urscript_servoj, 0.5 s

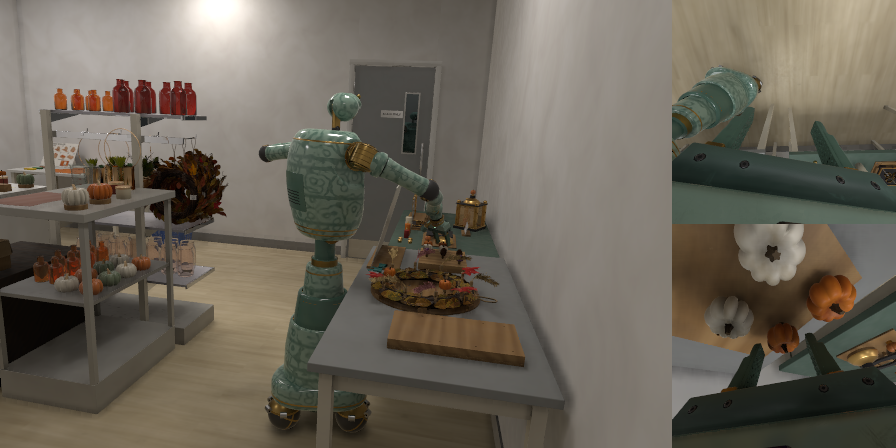R joints 67 25 -95 69 64 -55 68, 593 -152 82, 46 7 -88, -15 99 0, 58. L joints -67 60 82 131 135 -130 2, 196 500 324, 0 0 -100, 83 55 0, 80. Torso joints 455. Base. Camera -1073 -1949 683, 49 85 -22, 87 -49 4
servoj([1.1712, 0.4340, -1.6640, 1.2033, 1.1131, -0.9667, 1.1852]) # right
rq_move(121) # right
servoj([-1.1728, 1.0435, 1.4245, 2.2823, 2.3628, -2.2673, 0.0280]) # left
rq_move(70) # left
set_torso([0.455])
set_base([0.000, 0.000, 0.0000])

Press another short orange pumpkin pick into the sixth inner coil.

servoj([1.1324, 0.3824, -1.6617, 1.0890, 1.0953, -0.8965, 1.1253]) # right
set_base([0.000, 0.000, -0.0001])
